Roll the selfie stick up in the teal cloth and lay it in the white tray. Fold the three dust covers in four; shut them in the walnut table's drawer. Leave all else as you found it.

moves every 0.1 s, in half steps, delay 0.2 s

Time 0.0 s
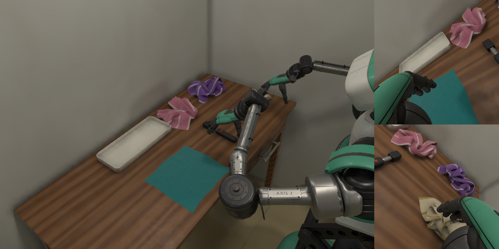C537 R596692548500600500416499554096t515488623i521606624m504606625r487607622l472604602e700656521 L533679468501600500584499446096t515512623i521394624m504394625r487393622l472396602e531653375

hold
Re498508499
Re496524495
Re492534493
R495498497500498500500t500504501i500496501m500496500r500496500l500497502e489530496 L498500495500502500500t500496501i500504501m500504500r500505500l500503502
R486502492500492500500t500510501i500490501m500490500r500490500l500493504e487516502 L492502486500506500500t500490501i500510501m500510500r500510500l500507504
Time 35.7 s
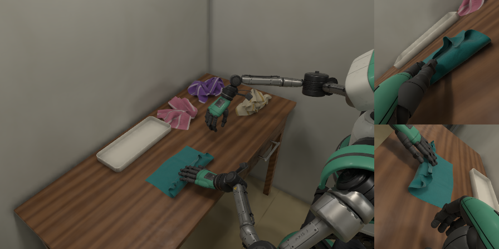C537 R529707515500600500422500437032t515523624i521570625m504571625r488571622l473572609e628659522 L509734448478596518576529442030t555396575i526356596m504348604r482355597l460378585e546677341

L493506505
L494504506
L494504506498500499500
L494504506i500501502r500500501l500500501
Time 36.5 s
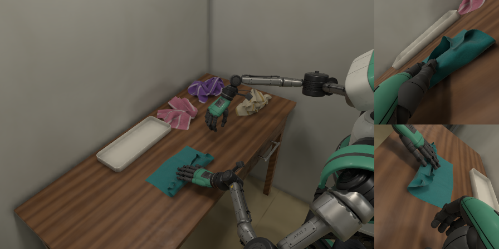C537 R529707515500600500422500437032t515523624i521570625m504571625r488571622l473572609e628659522 L506735451478596517576528442030t555396575i527357598m504347602r482356598l460376584e545678344

L493506505l500502502
R500500500 L494506506
L494506506l500503503
L493506505i500499499
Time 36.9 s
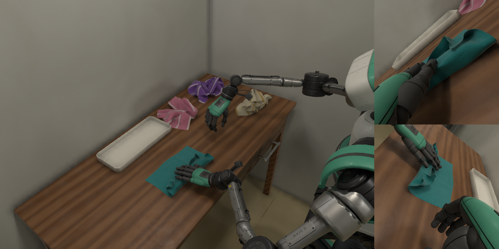C537 R529707515500600500422500437032t515523624i521570625m504571625r488571622l473572609e628659522 L504735452477596517576529442029t556396574i526358598m504347602r482356598l460376584e545679346

R500500500 L494506503l501503504
Li500499499
Ll501503504
hold
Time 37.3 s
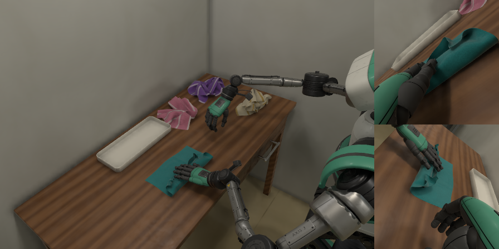C537 R529707514500600500422500437032t515523624i521570625m504571625r488571622l473572609e628659522 L503735453477596517576529441030t556396574i527357598m504347602r482356598l460376584e545679347

hold
Ll501504504
hold
L497506501
L494506503
L492508507
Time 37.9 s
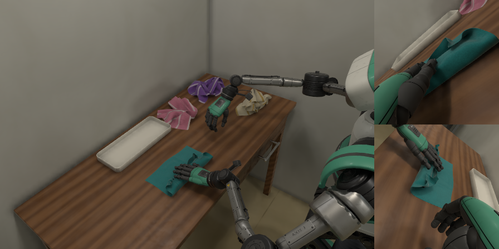C537 R529707515500600500422500437032t515523624i521570625m504571625r488571622l473572609e628659522 L503735453477596517576529441030t556396574i527357597m504347602r482356598l460377585e545679347

L491506508
L492506507501500498500t500501501l500503504
L490506506
L490506506l500501501
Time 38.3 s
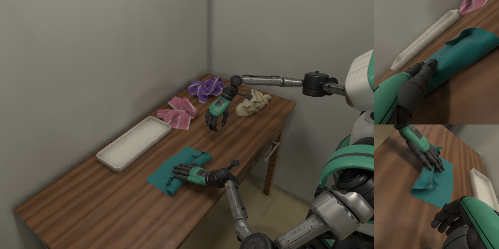C537 R529707514500600500422500437032t515523624i521570625m504571625r488571622l473572609e628659522 L501735454477596517576529441030t556396574i527357597m504347602r482356598l461378586e544679348

L489506508500498500500t501501501l500502502
L489508508l500500499
L492506507t499500502l500499499
L490506506t498500502l500498498
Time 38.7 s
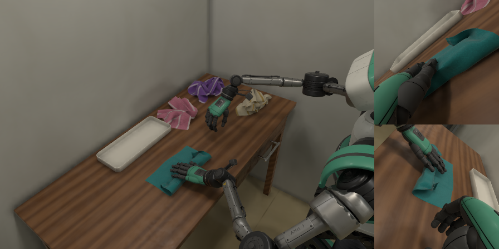C537 R529707514500600500422500437032t515523624i521570625m504571625r488571622l473572609e628659522 L499736455477595519576530442030t556397573i527357597m504347602r482356598l461380588e544680350

L489506508497500501500t497500502l500498498
L489508508t494500502
L487508507t494500503l500499499
L488508505498500499500t497501503
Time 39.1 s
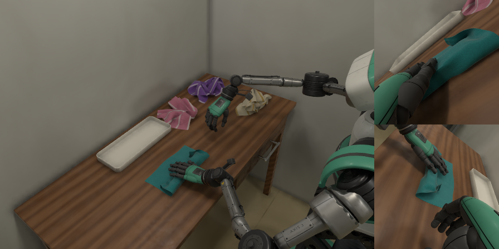C537 R529707514500600500422500437032t515523624i521570625m504571625r488571622l473572609e628659522 L497736457476595519575531442029t555396573i527357597m504347602r482356598l460378586e544681352

L488508505t499501503
L487508507497498501500t499501503
L487508507497498501500
L488508505t497501504
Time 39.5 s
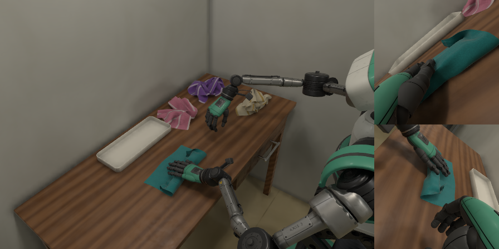C537 R529707514500600500422500437032t515523624i521570625m504571625r488571622l473572609e628659522 L496736459476595520575531442029t553395573i527357597m504347602r482356598l460377585e544681353

L487508507
L487508507498500499500t496501504
L487508507t498502504
L488508505497498501500
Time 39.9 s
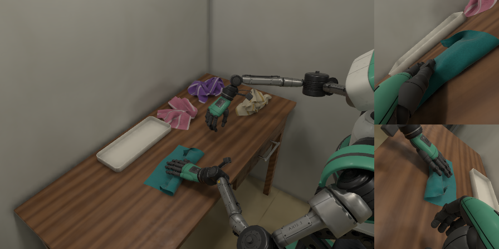C537 R529707514500600500422500437032t515523624i521570625m504571625r488571622l473572609e628659522 L494736460475595521575532442028t552395574i527357597m504347602r482356598l460377585e544681355

L488510505
L490510506
L489510508
L487510507
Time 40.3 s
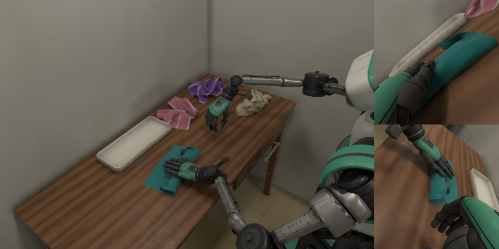C537 R529707514500600500422500437032t515523624i521570625m504571625r488571622l473572609e628659522 L491736462474594522575534443029t551395575i527357597m504347602r482356598l460377585e543681357

L488510505497500501500t500502502
L488510505
L489508508t500501502
L489508508t501501503
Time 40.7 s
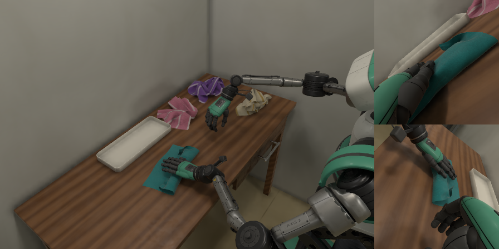C537 R529707514500600500422500437032t515523624i521570625m504571625r488571622l473572609e628659522 L489736463473594522574535443029t551395575i527357597m504347602r482356598l460377585e543682358

L489508508t502502502
L490508506t500502502
L490510506497500501500
L493510505t499501502
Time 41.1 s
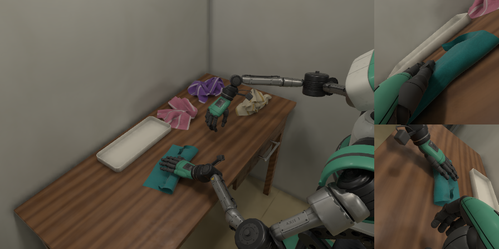C537 R529707514500600500422500437032t515523624i521570625m504571625r488571622l473572609e628659522 L487736465473594522574535443028t551395575i527357597m504347602r482356598l460377585e543682361

L496508503t498500502
L497508501t499500502
Lt499500502
Lt497500502
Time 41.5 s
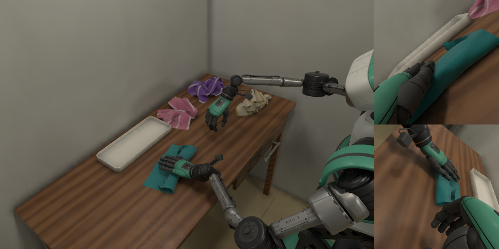C537 R529707514500600500422500437032t515523624i521570625m504571625r488571622l473572609e628659522 L486736466473594523574535443029t550395574i527357597m504347602r482356598l460377585e543682362

Lt499501502
Lt502502502
Lt502502502
Lt501502502
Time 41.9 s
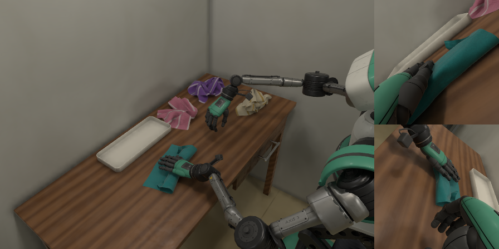C537 R529707515500600500422500437032t515523624i521570625m504571625r488571622l473572609e628659522 L486737466473594522574535443028t549394574i527357597m504347602r482356598l460377585e543682362

hold
L500504500
L500498500t500501502
L501490498t501501502
L498480499
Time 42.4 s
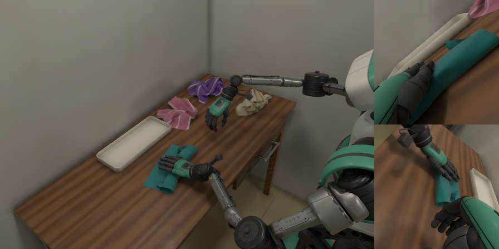C537 R529707514500600500422500437032t515523624i521570625m504571625r488571622l473572609e628659522 L486736466473594522574535443028t550395574i527357597m504347602r482356598l460377585e543682362

L500472500500498500500t502500500
L505470498t504500499
L512474495498494499500t504500498
L521478491498490499500
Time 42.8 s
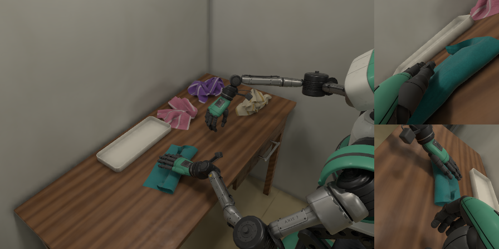C537 R529707515500600500422500437032t515523624i521570625m504571625r488571622l473572609e628659522 L486732466473594521575535443029t552396576i527357597m504347602r482356598l460377585e542680361

L531484485498486499500t500500499
L538488482497484498500t501500500
L540492481497482496500e505504491
L541494480497482496500
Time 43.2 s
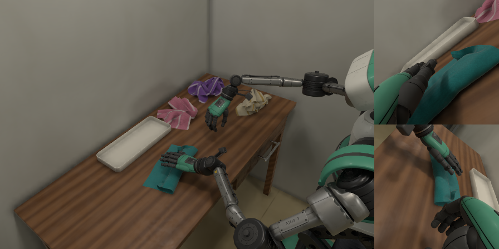C537 R529707515500600500422500437032t515523624i521570625m504571625r488571622l473572609e628659522 L490728464472594519579534448029t555396574i527357597m504347602r482356598l460377585e542681359

L538494482497484498500
L531494485497486498500
L524496490498490499500
L515498494498494499500
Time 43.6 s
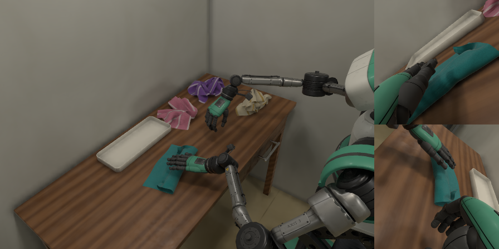C537 R529707515500600500422500437032t515523624i521570625m504571625r488571622l473572609e628659522 L498726460472595513585531458030t556396574i527357597m504347602r482356598l460377585e544682358

hold
L503500499
hold
hold
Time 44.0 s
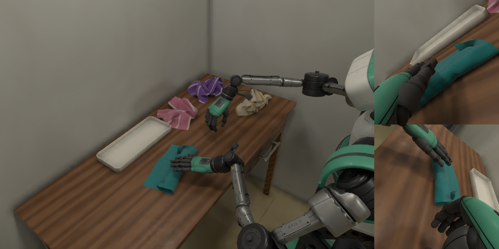C537 R529707515500600500422500437032t515523624i521570625m504571625r488571622l473572609e628659522 L502726458472595511588530463030t556396574i527357597m504347602r482356598l460377585e545683358

Lt517508498
Lt523512497
Lt524513497
Lt523516495
Lt522518494
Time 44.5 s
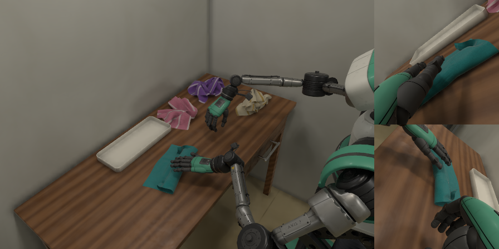C537 R529707515500600500422500437032t515523624i521570625m504571625r488571622l473572609e628659522 L502726458472595511588530463038t573404573i527357597m504347602r482356598l460377585e545683358

Lt520519493
Lt518521492
Lt516523491
Lt515524490
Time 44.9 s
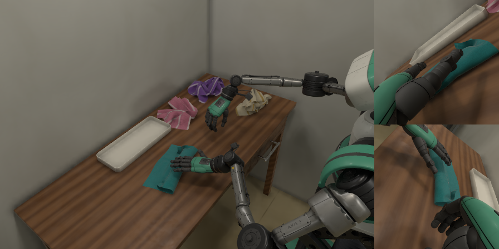C537 R529707515500600500422500437032t515523624i521570625m504571625r488571622l473572609e628659522 L502726458472595511588530463059t599425565i527357597m504347602r482356598l460377585e545683358

Lt512525490
Lt510525489
Lt507526488
Lt505526487
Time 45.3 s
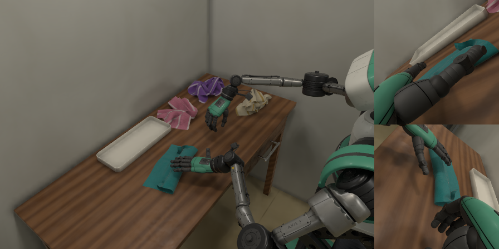C537 R529707515500600500422500437032t515523624i521570625m504571625r488571622l473572609e628659522 L502726458472595511588530463088t617454554i527357597m504347602r482356598l460377585e545683358

L501504503t502526487
L500512504t500525487
L499518506502500501500t499517491
L497520505
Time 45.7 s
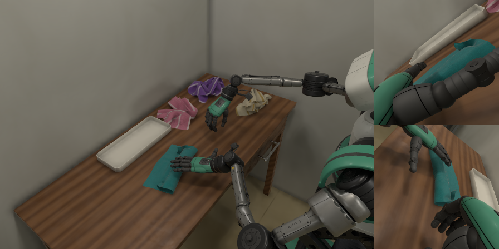C537 R529707515500600500422500437032t515523624i521570625m504571625r488571622l473572609e628659522 L502727458472595511588530463096t623486538i527357597m504347602r482356598l460377585e545683358

L499520506502500501500
L499518506502500501500
L499514506
L498510503501500503500
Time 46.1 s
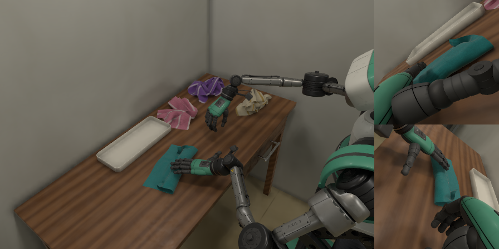C537 R529707515500600500422500437032t515523624i521570625m504571625r488571622l473572609e628659522 L501731460471595512588531463096t622498532i527357597m504347602r482356598l460377585e546685359

L499506502
hold
hold
hold
